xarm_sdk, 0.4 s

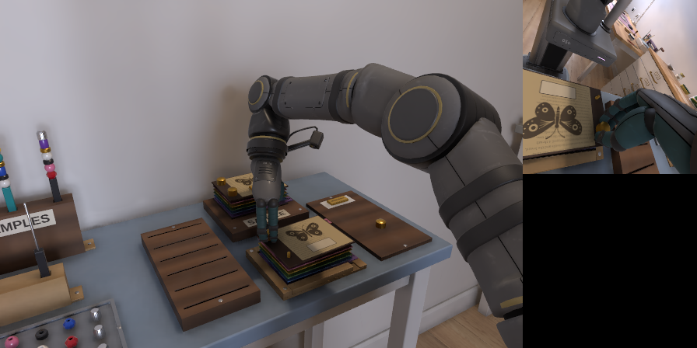R 496 -37 60, 0 -1 -100, -72 69 0, 10, tips 13 27 105, 20 51 105, 6 50 105. Base. Camera 48 268 399, 77 -50 -40, -55 -84 -2
arm.set_servo_cartesian([496.1, -36.7, 60.4, -179.7, -0.1, -134.0])
arm.set_gripper_position(109)
arm.move_thumb(13.3, 27.3, 104.7)
arm.move_index(19.9, 50.7, 104.9)
arm.move_middle(5.6, 49.7, 105.3)
base.move(0.0, 0.0, 0.0)

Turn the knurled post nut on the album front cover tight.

arm.set_servo_cartesian([496.4, -36.1, 60.1, -179.9, -0.1, -161.8])
arm.set_gripper_position(0)
arm.move_thumb(13.3, 35.8, 101.6)
arm.move_index(19.2, 47.5, 103.9)
arm.move_middle(5.5, 45.7, 103.6)
base.move(0.0, 0.1, 0.0)
